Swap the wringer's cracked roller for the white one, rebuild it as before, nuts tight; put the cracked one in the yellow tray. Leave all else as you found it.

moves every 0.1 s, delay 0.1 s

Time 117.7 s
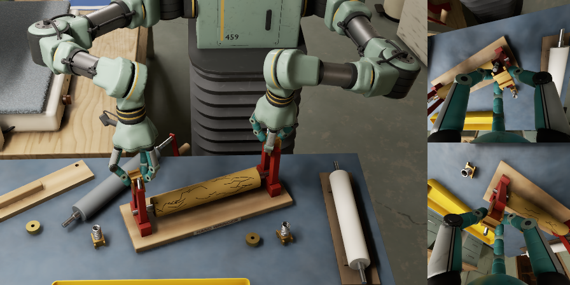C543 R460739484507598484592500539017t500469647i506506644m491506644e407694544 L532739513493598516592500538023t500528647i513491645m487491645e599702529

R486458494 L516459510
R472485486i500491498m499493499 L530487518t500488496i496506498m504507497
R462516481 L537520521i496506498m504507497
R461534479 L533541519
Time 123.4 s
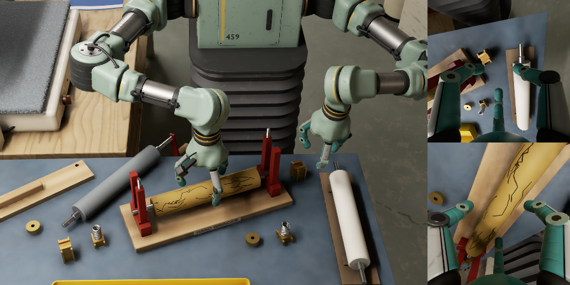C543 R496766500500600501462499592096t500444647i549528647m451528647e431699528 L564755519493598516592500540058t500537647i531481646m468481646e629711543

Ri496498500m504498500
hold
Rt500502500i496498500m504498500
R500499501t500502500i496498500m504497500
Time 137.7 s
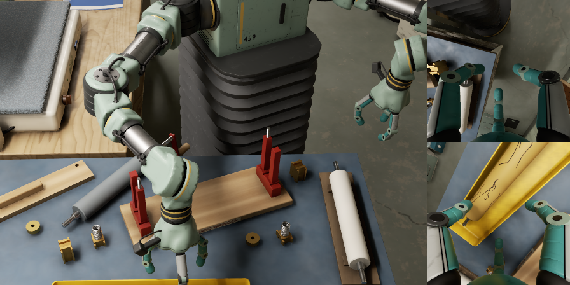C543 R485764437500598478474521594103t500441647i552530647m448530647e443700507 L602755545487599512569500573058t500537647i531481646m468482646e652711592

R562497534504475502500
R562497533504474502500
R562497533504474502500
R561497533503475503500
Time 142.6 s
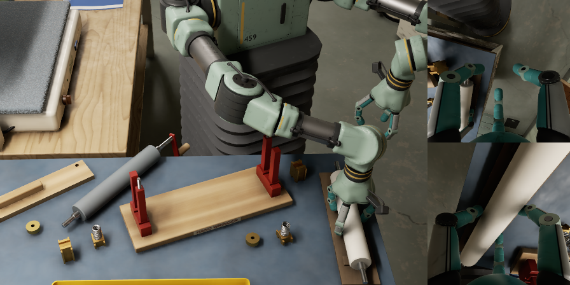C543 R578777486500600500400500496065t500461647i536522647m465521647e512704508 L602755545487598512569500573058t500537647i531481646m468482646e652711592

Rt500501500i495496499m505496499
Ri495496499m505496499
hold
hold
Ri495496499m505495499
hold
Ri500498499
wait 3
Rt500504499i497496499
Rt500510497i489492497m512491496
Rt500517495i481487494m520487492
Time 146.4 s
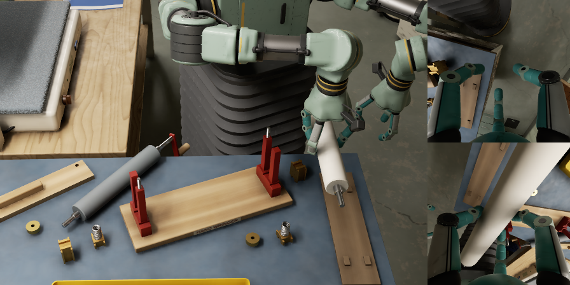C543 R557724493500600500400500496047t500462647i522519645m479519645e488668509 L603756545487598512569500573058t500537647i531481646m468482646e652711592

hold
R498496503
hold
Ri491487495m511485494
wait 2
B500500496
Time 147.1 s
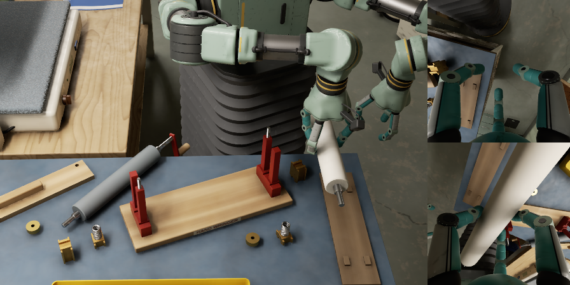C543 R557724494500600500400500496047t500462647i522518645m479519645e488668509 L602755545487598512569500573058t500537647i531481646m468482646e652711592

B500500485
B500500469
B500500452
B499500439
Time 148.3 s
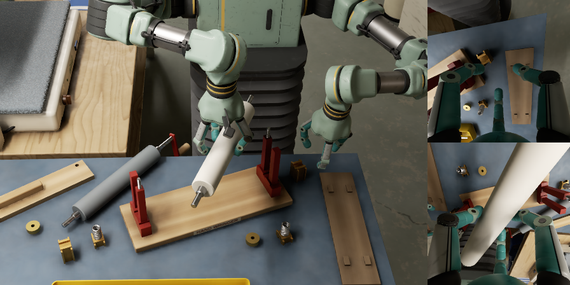C543 R502724491500600499407500536047t500462647i522518645m479519645e445668531 L563755519493598516592500539058t500537647i531481646m468482646e629711544

hold
hold
hold
Rm510484494
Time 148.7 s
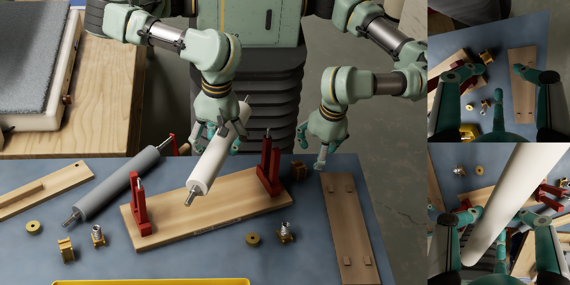C543 R501724491500600500407500537047t500462647i522518645m479519645e443668533 L563755519493598516592500538058t500537647i531481646m468482646e627711542

hold
hold
hold
hold
R498498505500508500500
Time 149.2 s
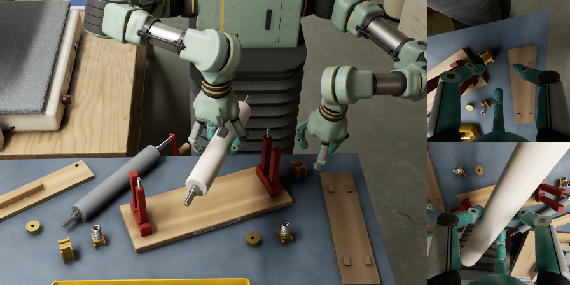C543 R501724491500600500407500537047t500462647i522518645m478518645e443668533 L562755519493598516592500538058t500537647i531481646m468482646e627711542

R495501509500517499500
R492504515500530499500
R489506519501538499500
R488507521501543499500
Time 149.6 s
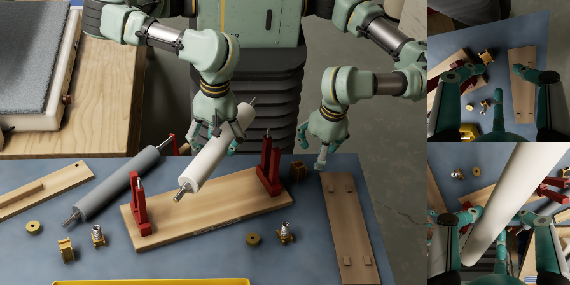C543 R500725493500600500414500552047t500462647i522518645m479518645e441669533 L563755519493598516592500539058t500537647i531481646m468482646e627711542

R489507520501542499500
R491506517501536499500
R494503513501527499500
R496500509500516500500
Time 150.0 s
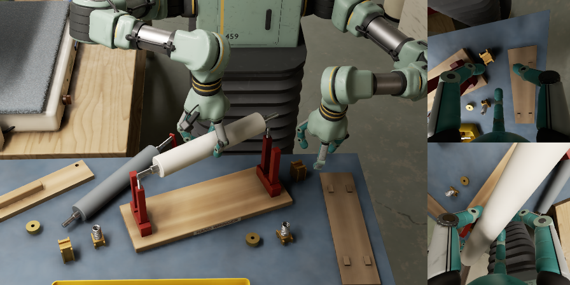C543 R496729499501600500449500586047t500462647i522518645m478518645e434673534 L562755519493598516592500539058t500537647i531481646m468482646e627711542

hold
R500497503500502500500
hold
hold
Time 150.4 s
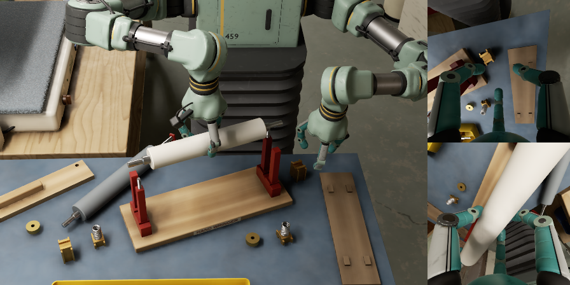C543 R495730501501600501461500592047t500462647i522518645m478518645e432674534 L562755519493598516592500539058t500537647i531481646m468482646e627711542

R499506502499500500500
R497517503499501500500
R497528503i492487495m510484493
R498532502
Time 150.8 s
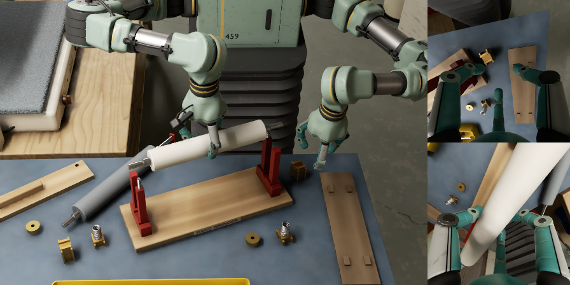C543 R495732501501600501462500592047t500462647i522518645m478518645e432676534 L563755519493598516592500539058t500537647i531481646m468482646e627711542

R499534502
R500535502
R500539502
R500544502
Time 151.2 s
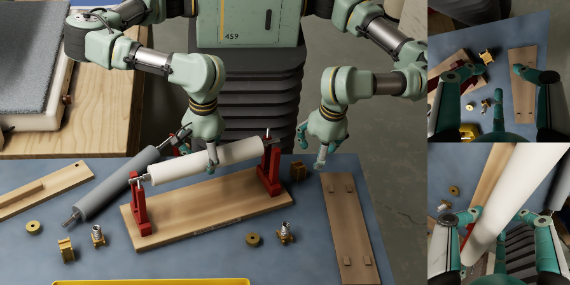C543 R494745501501600501462500593047t500462647i522518645m479518645e430684532 L562755519493598516592500538058t500537647i531481646m468482646e627711542

R500546502
R500543502
R500534501
R500524501
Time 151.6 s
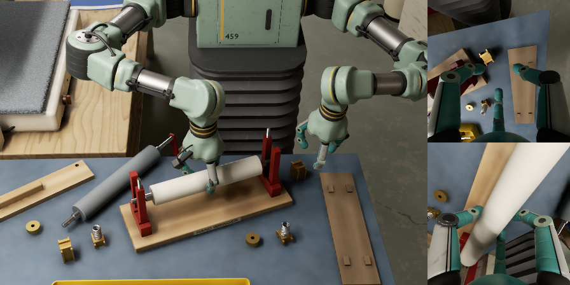C543 R494762501501600501462500593047t500461647i522518645m479518645e430694530 L562755519493598516592500538058t500537647i531481646m468482646e627711542

R500515501
R500510502
R500505502
hold
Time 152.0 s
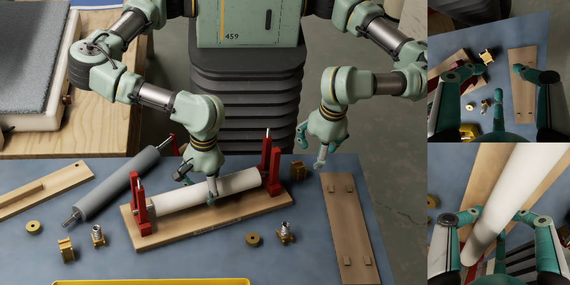C543 R494770501501600501462500593047t500461647i522518645m479518645e430699530 L562755519493598516592500539058t500537647i531481646m468482646e627711542

hold
hold
R500496501
hold
hold
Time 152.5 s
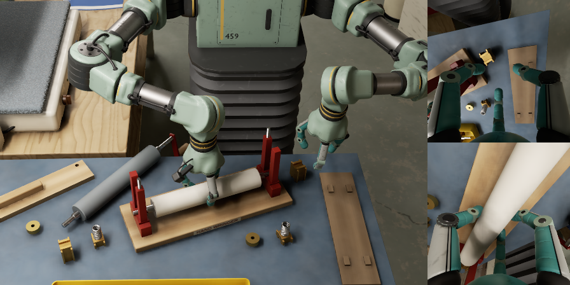C543 R494770501501600500462500593047t500461647i522518644m479518645e430700530 L562755519493598516592500538058t500537647i531481646m468482646e627711542

Rt500521493i493487496m509483494
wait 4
R500499501t500515496i494493497m507489496
Rt500504499i498497499m502497499
Rt500499500i501500500m499500500
Rt500498500i502501500m498501500
Rt500497500i503501500m497501500
Rt500496500i505502500m495502500
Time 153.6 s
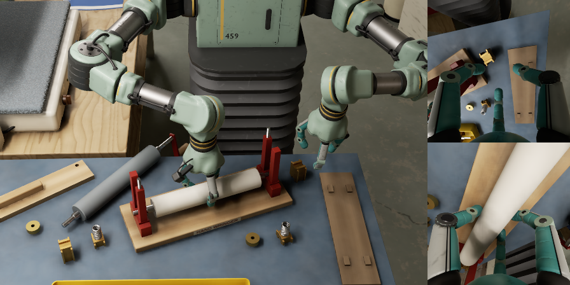C543 R494770501501600500462500593051t500459647i523519645m477519645e430699530 L562755519493599516592500539058t500537647i531481646m468482646e627711542

Rt500490499i517506501m483506501
Rt500494499i519505501m480506501
Rt500498499i513503501m486503501
Rt500502500m495500501
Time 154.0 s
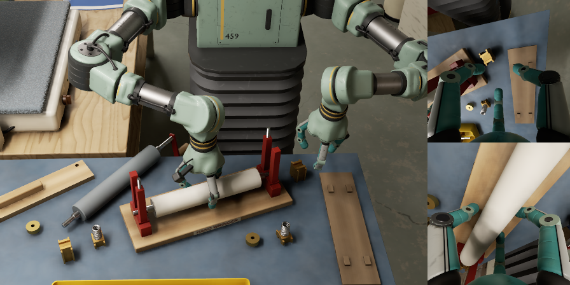C543 R494770501501600500462500593073t500451647i535523646m465524646e430700530 L563755519493598516592500539058t500537647i531481646m468482646e627711542

R500496502 L498500502
R499488502m501499500 L492506505
R498477501500501500500t500505500i496497501m504497500 L485514508
R495462499500503500500t500504500i498498501m502498500 L477523512
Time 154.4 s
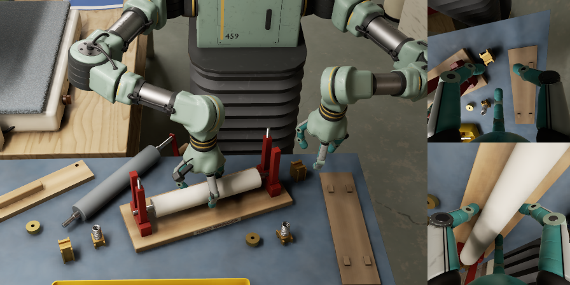C543 R494769501501600500462500593078t500453647i541524646m459524647e430699530 L562756519493598516592500539058t500537647i531481646m468482646e627712542

R489450496500506500500t500506499i493496499m507496499 L472527514500499500500
R476446490500514499500t500503500i497498500m503498500 L474525514
R464448484500521498500t500505500i496498500m504498500 L480520511
R456451480500526497500t500504501i496498501m504498501 L488511506
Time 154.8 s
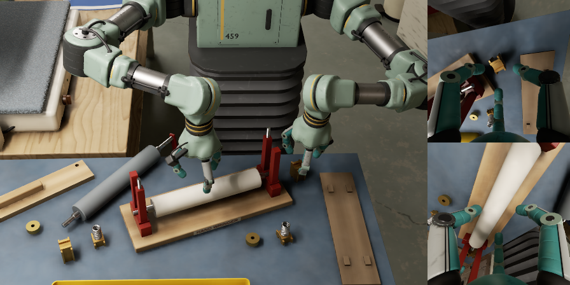C543 R491755499502600500469501595067t500458646i536521646m464521646e428690532 L554765523493598516592500539058t500537647i531481646m468482646e621719539

R454452479500527497500t500503500i496497500m505497500
R453453479501528497500t500510498i487492497m514492497
R452457478501529497500t500504499i496497499m504497499
R449465476500531497500t500499500i501501500m498501500
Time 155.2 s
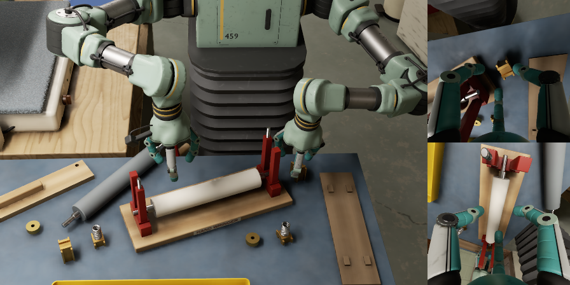C543 R476739492505600499500501600055t500464646i531518646m470517646e419683539 L550768524493598516592500539058t500537647i531481646m468482646e619722539

R445476474499533497500
R442489473498535497500
R441502473498536497500i502501501
R445518474498534498500
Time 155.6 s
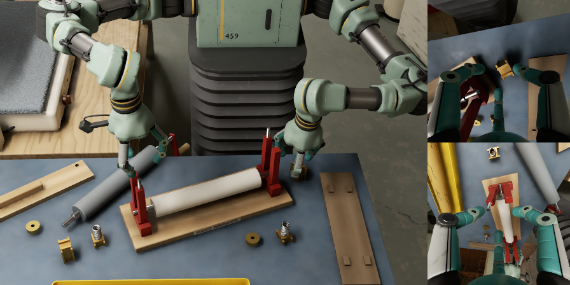C543 R457729483509600496538500593056t500463646i531518646m469518646e413680543 L551768524493598516592500539058t500537647i531481646m468482646e619722539

R450531477498531498500
R457543480498526499500
R462549482498524499500
R464552483498522499500 L501499502
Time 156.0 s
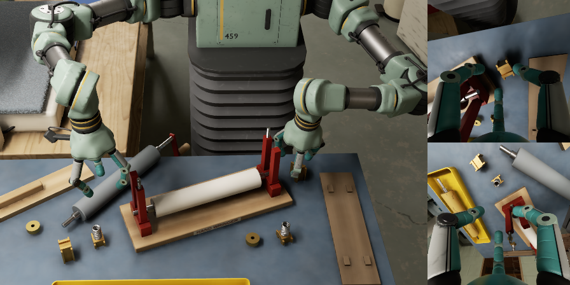C543 R439738473510599491570500572058t500463646i532518647m468518646e409687545 L550768524493598516592500539058t500537647i531481646m468482646e619722539

R465552484498522499500
R467550485498521499500
R470545487498519500500
R477536490498515500500
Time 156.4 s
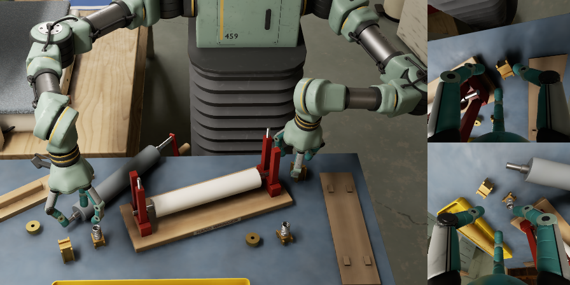C543 R427757467508599487586499551058t500463646i532518647m468518646e407698544 L550768524493598516592500539058t500537647i531481646m468482646e619722539

R484526493498511500500
R492513497
hold
hold
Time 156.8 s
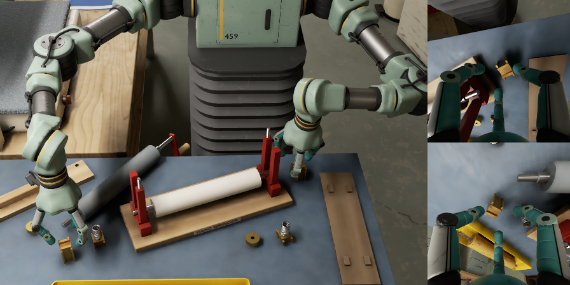C543 R420768463507599484593500538058t500463646i532518647m468518646e408705543 L550768524493598516592500539058t500537647i531481646m468482646e619722539

hold
hold
R501499501
hold
L502499501
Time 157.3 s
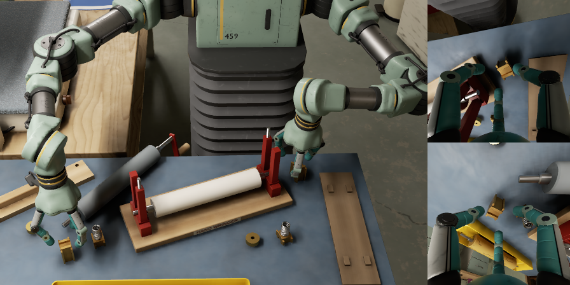C543 R419768463507599484593500537058t500463646i532518647m468518646e408705544 L550768524493598516592500539058t500537647i531481646m468482646e619722539

hold
hold
hold
R501499502 L501500501
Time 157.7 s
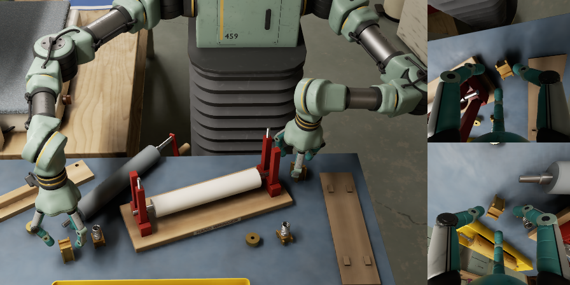C543 R419768463507599484593500537058t500463646i532518647m468518646e408705543 L551768524493598516592500539058t500537647i531481646m468482646e620722539

R502506501 L501507502
R503514500 L502516502
R503520500499499500500 L502521502
R502519501 L502521501
R502513502 L501514502
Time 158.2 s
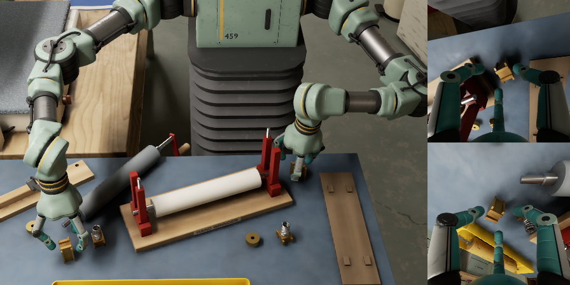C543 R420772463507598484593500538058t500463646i532518647m468518646e409707543 L551772524493598516592500539058t500537647i531481646m468482646e620725540

R501505502500500500500
hold
Rt500503501i496498500m503498501 L501499501t500495500i497502500m503502500
Rt500504501i495497500m504498501 Lm504503500
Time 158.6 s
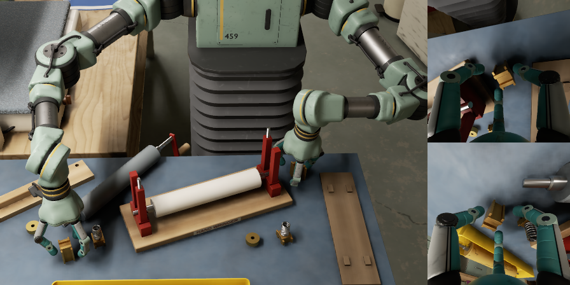C543 R420776463507598484592500538058t500463646i532518647m468518646e409709543 L551776525493598516592500539058t500537647i531481646m468482646e620727540

Rt500504500m504498500 Lt500495500i497503500
Rt500506500i495497500m505497500 Lt500495500i497502500m504502500
Rt500506500i495497500m505497500 Lt500495500i497502500m504502500
Rt500505500m505497500 Lt500495500i496502500m504502500
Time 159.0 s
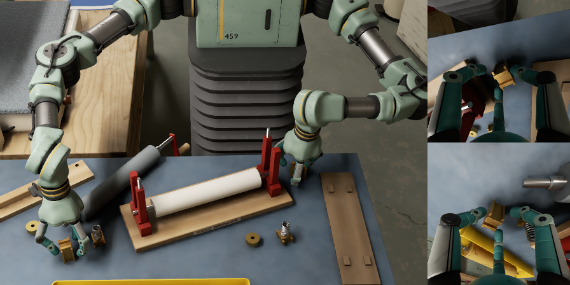C543 R420776463507598484592500538048t500467647i527516647m472516647e409709543 L551776524493598516592500539048t500531647i528484646m472484646e620727540

Rt500500499i495497500m505497500 Lt500500499m504502500
Rt500499500i495497500m505497500 Li497502500m504502500
Ri495497500m505497500 Li497502500m504502500
Ri495497500m505497500 Lt500501500i497502500m504502500
